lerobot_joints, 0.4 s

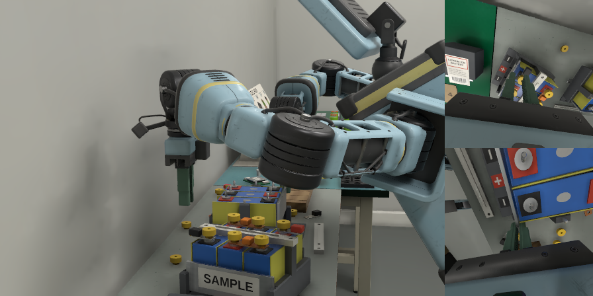R joints 137 33 -105 123 -82 75 -14, 406 -101 102, -1 4 -100, 98 20 0, 5. L joints 138 73 -89 109 99 -103 48, 456 404 203, 0 0 -100, 18 -98 0, 16. Torso joints 331. Base. Camera -34 1432 511, 37 -91 -18, -93 -37 -2
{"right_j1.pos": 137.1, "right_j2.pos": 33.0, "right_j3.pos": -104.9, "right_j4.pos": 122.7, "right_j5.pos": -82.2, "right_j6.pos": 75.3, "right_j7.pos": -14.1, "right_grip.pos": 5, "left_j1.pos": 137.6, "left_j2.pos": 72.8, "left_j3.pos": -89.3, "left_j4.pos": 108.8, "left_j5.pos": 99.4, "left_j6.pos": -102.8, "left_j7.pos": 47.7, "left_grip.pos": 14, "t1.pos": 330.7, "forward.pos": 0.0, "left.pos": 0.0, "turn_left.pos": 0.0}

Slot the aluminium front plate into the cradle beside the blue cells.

{"right_j1.pos": 137.1, "right_j2.pos": 32.1, "right_j3.pos": -105.3, "right_j4.pos": 122.6, "right_j5.pos": -82.7, "right_j6.pos": 75.7, "right_j7.pos": -11.2, "right_grip.pos": 0, "left_j1.pos": 137.5, "left_j2.pos": 72.8, "left_j3.pos": -89.3, "left_j4.pos": 108.8, "left_j5.pos": 99.4, "left_j6.pos": -102.8, "left_j7.pos": 47.7, "left_grip.pos": 14, "t1.pos": 330.7, "forward.pos": -0.1, "left.pos": 0.0, "turn_left.pos": 0.0}
